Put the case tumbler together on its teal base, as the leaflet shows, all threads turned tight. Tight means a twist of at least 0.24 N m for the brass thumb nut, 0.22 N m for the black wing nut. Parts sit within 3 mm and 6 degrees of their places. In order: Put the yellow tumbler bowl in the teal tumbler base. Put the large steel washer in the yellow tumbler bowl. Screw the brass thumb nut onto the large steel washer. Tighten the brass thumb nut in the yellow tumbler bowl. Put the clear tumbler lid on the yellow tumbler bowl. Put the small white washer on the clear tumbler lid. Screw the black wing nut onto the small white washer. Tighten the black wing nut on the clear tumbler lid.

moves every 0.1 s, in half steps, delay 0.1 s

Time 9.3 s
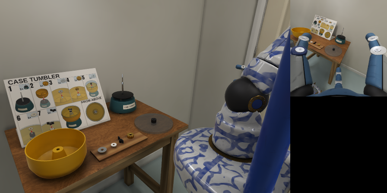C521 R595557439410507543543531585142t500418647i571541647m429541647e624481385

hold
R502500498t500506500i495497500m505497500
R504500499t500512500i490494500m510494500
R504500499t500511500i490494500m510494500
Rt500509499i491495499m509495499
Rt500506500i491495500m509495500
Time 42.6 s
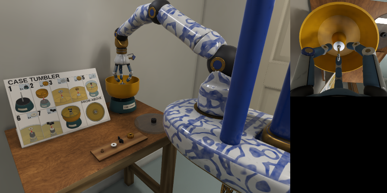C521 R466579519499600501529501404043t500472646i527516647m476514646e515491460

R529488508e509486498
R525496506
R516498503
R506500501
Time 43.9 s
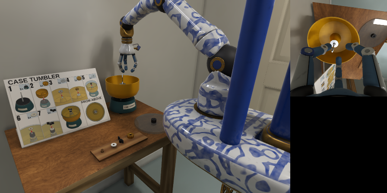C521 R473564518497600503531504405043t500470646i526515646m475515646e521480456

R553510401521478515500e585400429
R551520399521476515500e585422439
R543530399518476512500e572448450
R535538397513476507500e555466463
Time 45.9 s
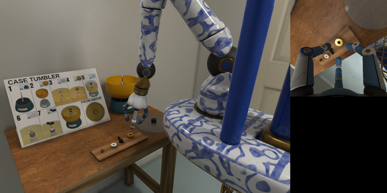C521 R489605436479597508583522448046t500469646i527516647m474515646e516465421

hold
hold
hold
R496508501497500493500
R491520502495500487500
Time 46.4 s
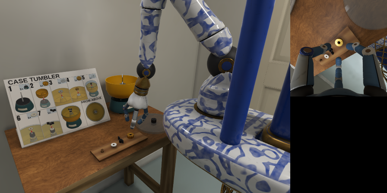C521 R489606436480598508583521448046t500469646i527516647m474515646e515465422

R487536505490500479500
R483548504488500473500
R485552505491500477500
R491548502495500487500t500502500i498498500m502499500
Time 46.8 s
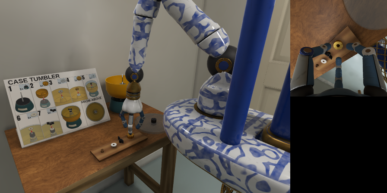C521 R486614437497600501585504447046t500469646i527516647m474515646e511472432

R498536500t500508500i493495500m507496500
R500522500t500511500i490494500m510494500
R500510500t500511500i490494500m510494500
Rt500506498i491495496m509495497
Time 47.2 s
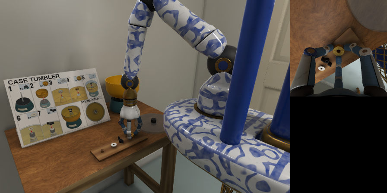C521 R486621437500600500585500447029t500478647i520511647m480511647e506480436

Rt500514493i480489488m519489489
Rt500523486i470483478m529483479
Ri472484480
Rt500524487i470483479m529483479
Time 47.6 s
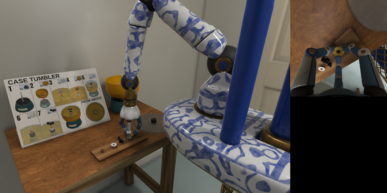C521 R486621437500600500585500447024t500480645i517510646m483510646e506480435

Rt500524487i470483478m530483478
Rm530482478
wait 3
R500484500
R499468504e521474497
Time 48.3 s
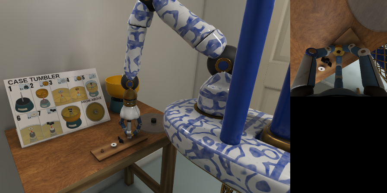C521 R486621437500600500585500447024t500480645i517510646m483510646e506480435

R498444518503504505500
R495428534506508510500
R491418549509510514500
R488418563513512517500
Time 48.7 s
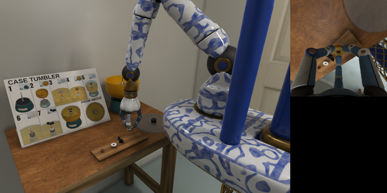C521 R485610441496600502583504445024t500480645i517510646m483510646e514471434

R487420569514514520500
R486420571512514521500
R486422575508514518500
R485426579507514514500
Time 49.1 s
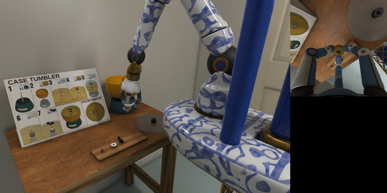C521 R481593455483598512576521438024t500480645i517510646m483510646e528460433

R482432582504514509500
R481438588501514506500
R479444594496514501500
R479450596493514496500
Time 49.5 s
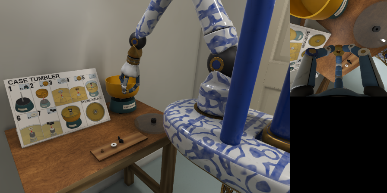C521 R477578473477596517567528431024t500480645i517510646m483510646e539457437

R478458600490514492500
R478462602488514489500
R477466603487514487500
R477468603487514483500
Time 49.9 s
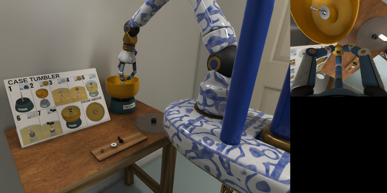C521 R472568494484598511561519423023t500481645i517510646m483510646e539463448

R476472597487514483500
R478474589489514485500
R485480566492510490500
R491488539497506493500
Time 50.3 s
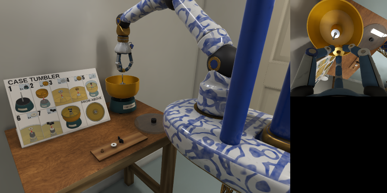C521 R467562514497600501554503416023t500480645i517510646m483510646e529480462

R496494518
R499502506
R500502502500500500500
hold
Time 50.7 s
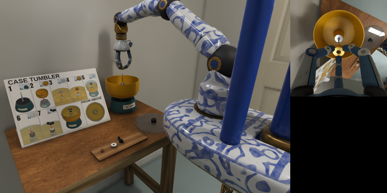C521 R466561519500600500552500415023t500480645i517510646m483510646e525487465

hold
hold
Rm530481477
hold
hold
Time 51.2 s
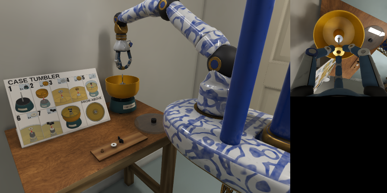C521 R466561520500600500552500415023t500480645i517510646m483510646e525487465

R500514498t500520489i473485482m527484481
R501530496t500518491i476486485m524485484
R500538498t500516492i478488487m522486485
R500540500t500515493i480488489m521487487
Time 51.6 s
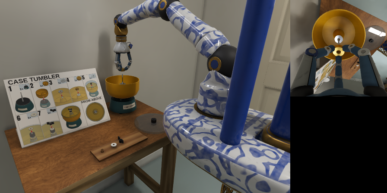C521 R466564519500600500552500415024t500480645i517510646m483510646e525487465

R500548500t500514493i481489489m520488487
R500554498t500514494i481490490m519489489
R500554500i482490490m518489489
R500546500t500514494
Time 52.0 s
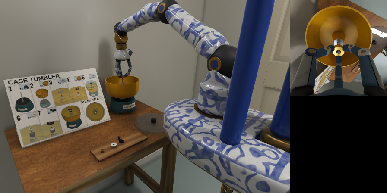C521 R466575519500600500552499415024t500479646i518509646m483510646e524491467

R500532500i482491491m517489490
R500516500500502500500
R500506500500514500500i482491491
R500506500500534500500t500513494
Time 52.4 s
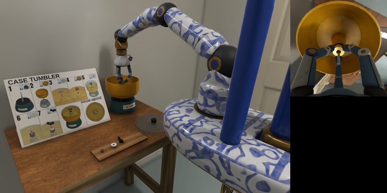C521 R466582519500600500551500414024t500479646i518510646m483510646e523493468

R500506500502570500500m516489490
R498504500502600500500i483491491
R498504500500616500500
R498504500500618500500
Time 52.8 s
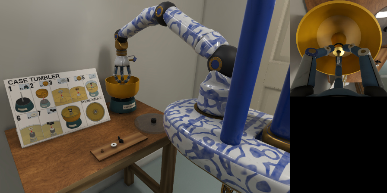C521 R466582519500600500507500400024t500479646i518509646m483510645e522493466

R500504500500620500500
R500504500500620500500
R500504500500618500500
R500504498502620500500e478500481
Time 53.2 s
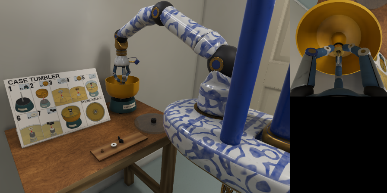C521 R466582519500600500428500431024t500479646i518509646m483510645e518492464

R500504498502620500500
R500504498500618500500
R500504498500618500500
R500504498500620500500
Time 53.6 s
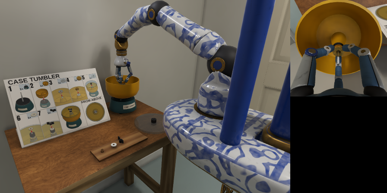C521 R466582519500600500401500511024t500479646i518509646m482510645e514493460

R500504498502620500500
R500504498502618500500
R500502498500618500500
R500502498500618500500
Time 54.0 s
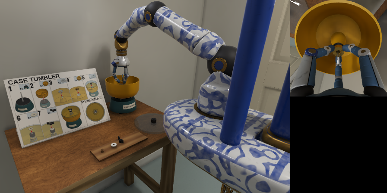C521 R466582520500600501446500584024t500480646i518509646m482510645e511493457

R500504498502620500500e477510483
R498502498502620500500
R498502498502620500500
R500502498500618500500
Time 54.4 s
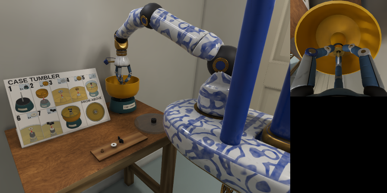C521 R466582520500600500530500595024t500480645i518510646m482510645e507495454

R499502496500620500500
R499502496502620500500
R499502496502618500500
R498502498500618500500i482492491m515488491
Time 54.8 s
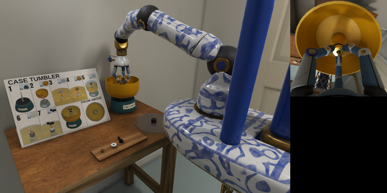C521 R466582520500600500593500538024t500480645i518510646m483510645e504497452

R498502498500618500500
R499502496500612500500e481518485
R499502496500570500500
R498502498500526500500
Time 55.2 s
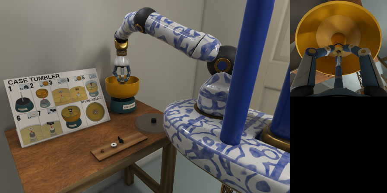C521 R466582520500600500589500455024t500480645i518510646m483510645e501500449

hold
hold
R499502496498486500500t500507497i491496496m508494496
R499502496498464500500t500499500i499500500m501500500
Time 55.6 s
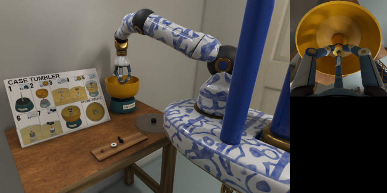C521 R466582520500600500584500445024t500480645i518510646m483510645e500501449

R498502498498428500500i501500500m499501500
R498502498498396500500t500499500i501500500m499501500
R498502500498382500500t500499500i501500500m498501500
R500500500498380500500t500498500i502500500m498502500
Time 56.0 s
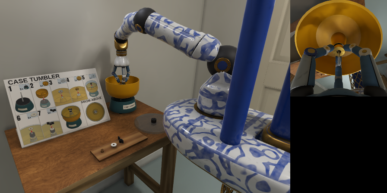C521 R466583519500600500600500491029t500478646i520512646m481510645e502499450

R500498500498380500500i502500499m498502500
R500498500498380502500
R500498500498380502500t500499500i502500500
R500498500498380500500t500498500i502501500m498501500
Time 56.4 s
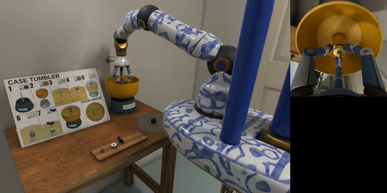C521 R466583519500600500569500572033t500476646i522512646m479512646e505497453

R500498500500380500500t500497501m498501501
R502500500500380502500i501501501m498501501
R502500500498380500500i500501501e514494511
R500500502498380500500
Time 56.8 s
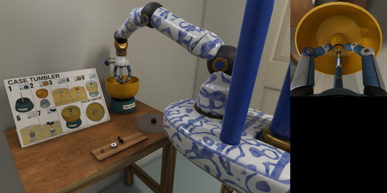C521 R466583519500600500487500599038t500473647i524513646m477513646e509494456

R500500500498380500500m499500500
R502498500498380500500
R500498500498380500500
R500500500498380500500
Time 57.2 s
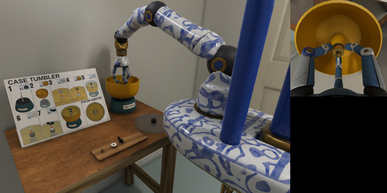C521 R466583519500600500414500552039t500473647i524514647m476513646e512493459

R500500500500380500500
R500498500500382500500t500503500i497498500m502499500
R500498500498380500500t500505500i495497500m504498500e512500511
R502500502498380500500t500505500m504498500
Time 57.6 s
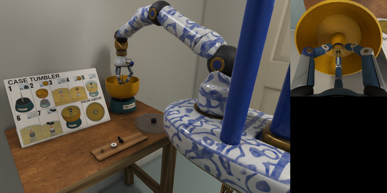C521 R466582519500600500406500466038t500473647i523513647m476513646e516492462

R500500500498380500500t500504500m504498500
R500500500500398500500t500503499i496498498m504498499
R500500500500478500500t500507497i491495496m508496497
R500500500500568500500t500509496i488493494m510494495
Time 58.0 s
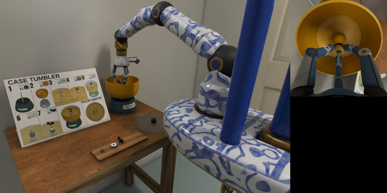C521 R466582519500600500456500410029t500478647i520511647m480511646e519493465

R500498500502612500500t500507497i490494496m508495496
R500498500502622500500t500505498i492496497m506496497
R500498500502622500500t500506498i491495496m506495497
R500498500502620500500i491496496
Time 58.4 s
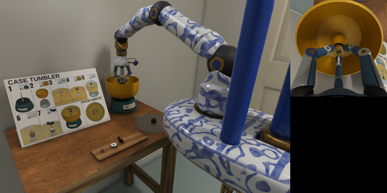C521 R466583519500600500414500449026t500479646i518510646m482511646e517492462

R500498500502620500500
R500498500500620500500m506496497
R500498500500620500500i492496497
R500498500502622500500t500506498m505497498
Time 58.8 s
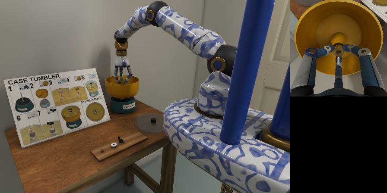C521 R466583520500600500406500535026t500479646i518510646m482510646e513493460

R500498498502620500500i493497497e480504481
R500498498502620500500
R500498500502620500500t500504498i494497497m505496497
R500498500502620500500i495497498m504497498
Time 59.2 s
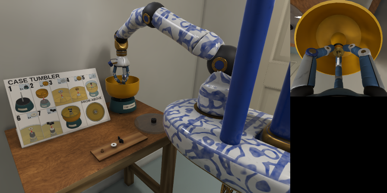C521 R466583519500600500470500595026t500479646i518511646m482511646e509494456

R500498500502620500500
R500498498502620500500
R500498498502620500500t500505498i493496497m506496497
R500498500502622500500m506495497
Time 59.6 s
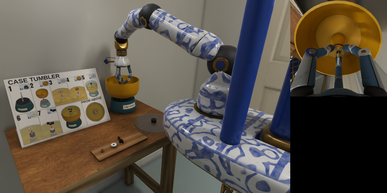C521 R466583520500600500555500583027t500479646i518511646m481511646e506496453

R500498500500622500500t500505498i492496497
R500498498500612500500e482516488
R500498498502570500500i492496496
R498498498502526500500
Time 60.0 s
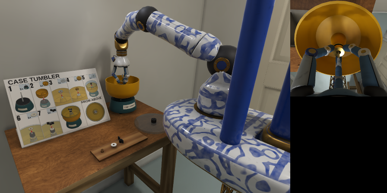C521 R466583520500600499599500511026t500479646i518511646m482511646e503499451

R500498500500504500500
hold
Ri493496497m505496497
Rt500504499i495497498m504497498
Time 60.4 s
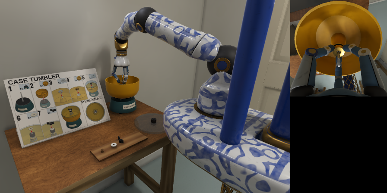C521 R466583520500600500600500499026t500479646i518511646m482511646e502499450

hold
Ri494497498
R498496498
hold
Rt500503498i495497497m503497498
hold
Rt500502499i495497498m502497499
R500498500500492500500t500501500i498498499m501499499
R500498500500478500500t500500501i500500501m500500501
R500498500500450500500t500499500i501500500m499501500
